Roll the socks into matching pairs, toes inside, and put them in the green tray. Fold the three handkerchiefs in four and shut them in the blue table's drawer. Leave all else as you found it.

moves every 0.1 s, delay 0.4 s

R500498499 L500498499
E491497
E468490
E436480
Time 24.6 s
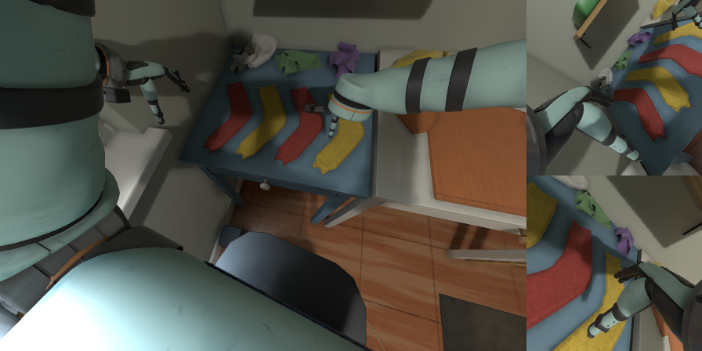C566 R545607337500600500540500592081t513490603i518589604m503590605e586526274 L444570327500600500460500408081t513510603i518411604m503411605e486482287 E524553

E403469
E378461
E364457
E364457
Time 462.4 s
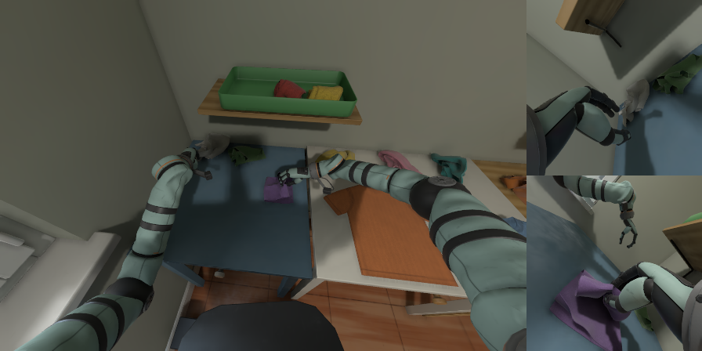C550 R525639357455589505412455511001t513535603i517549604m504548604e592574298 L443615362494593537517537409035t513484605i518437605m503437605e430616261 E497541

R501500498
R503502498500500499500
R505505499500500498500
R506507499500500497500
R506507498499500497500
R506506498499500497500
R505505498500500497500
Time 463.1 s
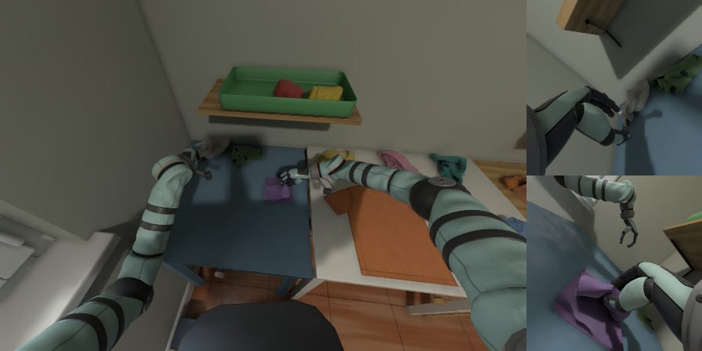C550 R526640357456590505411455511001t513535603i517549604m504548604e592575298 L443615362494593537517537409035t513484605i518437605m503437605e430616261 E497541

R504503498
R502501499
hold
hold
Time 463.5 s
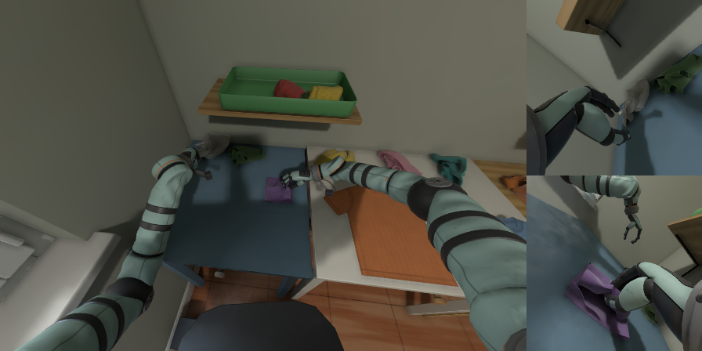C550 R529643357459591504410459511001t513535603i517549604m504548604e591575298 L443615362494593537517537409035t513484605i518437605m503437605e430616261 E497541

hold
hold
R496498499500500498500
R492498499500500497500
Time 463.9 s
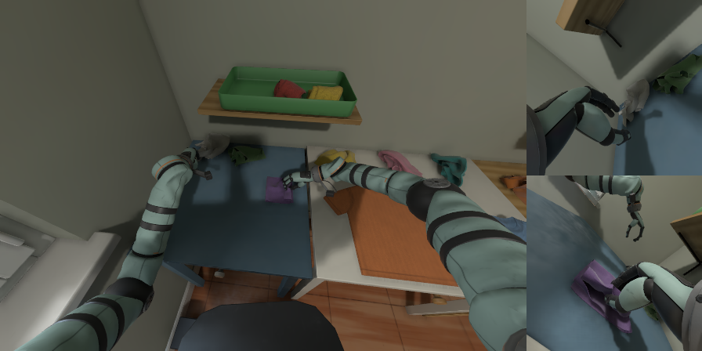C550 R530645357460592504409460511001t513535603i517549604m504548604e591576298 L443615362494593537517537409035t513484605i518437605m503437605e430616261 E497541

R492497499500500497500
R495497499500500496500
R498498499499500494500
R501499499499500493500
R502499499499500492500t500498500i500501500m500501500
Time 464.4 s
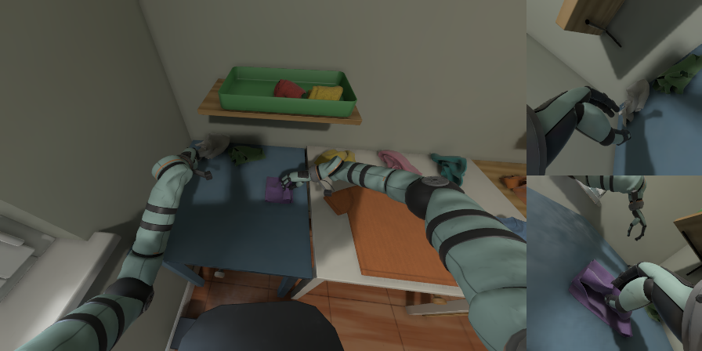C550 R528645357463593504408463511001t513535603i517549604m504548604e590575298 L443615362494593537517537409035t513484605i518437605m503437605e430616261 E497541

R503499498499500492500t500494502i500503501m500503501
R503499498499500491500t499489502i501506501m500507501
R504499498499500491500t500492502i501504501m500505501
R505498498499500492500t500492500i500505500m500505500
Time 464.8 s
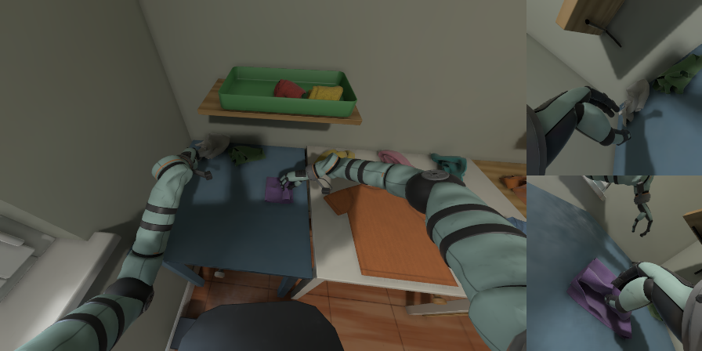C550 R528645357473596503404473512001t513535603i517549604m504548604e589570300 L443615362494593537517537409035t513484605i518437605m503437605e430616261 E497541

R506498498499500492500t500497500i500501500m500501500
R507498498499500492500t500497500i500502500m500502500
R508497498499500492500t500498500
R509497498499500493500
